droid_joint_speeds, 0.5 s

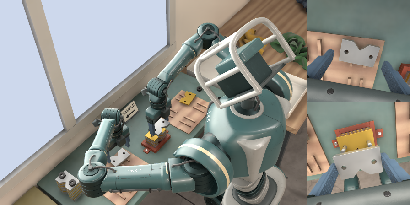R joints 104 15 -106 106 -79 74 87, 377 0 119, -1 1 -100, 0 -100 -1, 82. L joints 85 41 -95 101 -96 82 54, 461 172 61, 0 0 -100, -10 -100 0, 95. Torso joints 413. Base. Camera -247 761 1220, 46 -54 -70, -79 -62 -4

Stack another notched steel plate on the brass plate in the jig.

[-0.08, 0.02, 0.00, -0.16, 0.02, -0.02, -0.17, 0.34, 0.00, 0.00, 0.00, 0.00, 0.00, 0.00, 0.00, 0.14, 0.000, 0.000, 0.000, 0.000]
